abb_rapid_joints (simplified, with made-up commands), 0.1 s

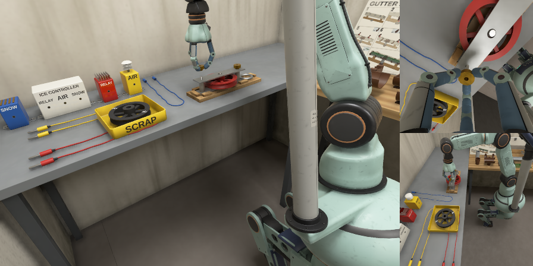R joints -25 10 77 -6 80 -167, 481 188 923, 1 1 -100, -98 -20 -1, 25, tips 0 -20 145, 18 10 146, -18 11 146. Torso joints 24. Base. Camera -332 548 1180, 78 -32 -53, -42 -90 -8
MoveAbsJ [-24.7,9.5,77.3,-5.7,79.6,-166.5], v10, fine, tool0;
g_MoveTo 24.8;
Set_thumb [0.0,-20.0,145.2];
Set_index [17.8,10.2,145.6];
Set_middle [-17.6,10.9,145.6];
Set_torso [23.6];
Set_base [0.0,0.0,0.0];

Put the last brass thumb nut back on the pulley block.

MoveAbsJ [-24.3,8.5,81.4,-5.7,74.6,-167.2], v200, fine, tool0;
g_MoveTo 10.0;
Set_thumb [0.0,-1.9,136.2];
Set_index [-6.7,-3.2,130.5];
Set_middle [6.1,-3.4,130.6];
Set_base [0.1,0.0,0.0];
